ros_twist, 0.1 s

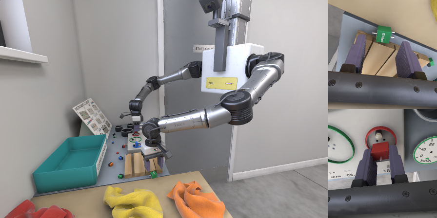R 468 -391 921, 2 -1 -100, -40 -92 0, 23. L 596 34 908, 0 0 -100, 99 -16 0, 50. Base. Camera 900 532 1292, -58 -79 -22, -81 59 -1

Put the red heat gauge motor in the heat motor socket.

right_twist: {linear: {x: 0.000, y: 0.000, z: 0.000}, angular: {x: 0.00, y: 0.00, z: 0.00}}
right_gripper: {position: 0.000}
left_twist: {linear: {x: 0.000, y: 0.000, z: 0.000}, angular: {x: 0.00, y: 0.00, z: 0.00}}
left_gripper: {position: 0.050}
cmd_vel: {linear: {x: 0.000, y: 0.000}, angular: {z: 0.00}}
